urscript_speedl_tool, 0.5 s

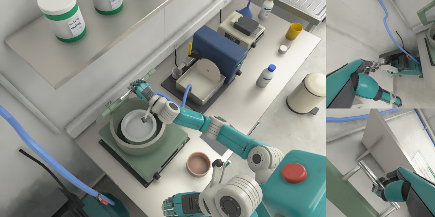R -115 692 445, -72 42 56, -33 -91 26, 0, tips 10 26 82, 15 32 81, 3 31 81, -8 31 79, -18 36 72. L 44 547 53, 0 100 0, 100 0 6, 63, tips 10 8 81, 14 -69 82, 3 -70 83, -8 -70 80, -19 -69 68. Camera 1209, 0 89 46, 100 0 0

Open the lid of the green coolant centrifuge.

speedl(in_tool([-0.009, 0.103, 0.109, -0.08, -0.02, -0.01]), a=5) # right
rq_move(253) # right
set_thumb([0.000, -0.003, 0.001]) # right
set_index([0.000, 0.000, 0.000]) # right
set_middle([0.000, 0.000, 0.000]) # right
set_ring([0.000, 0.000, 0.000]) # right
set_little([0.002, -0.001, -0.001]) # right
speedl(in_tool([-0.001, -0.001, 0.000, 0.00, 0.00, 0.00]), a=5) # left
rq_move(0) # left
set_thumb([0.000, 0.000, 0.000]) # left
set_index([0.000, 0.000, 0.000]) # left
set_middle([0.000, 0.000, 0.000]) # left
set_ring([0.000, 0.000, 0.000]) # left
set_little([0.000, 0.000, 0.000]) # left
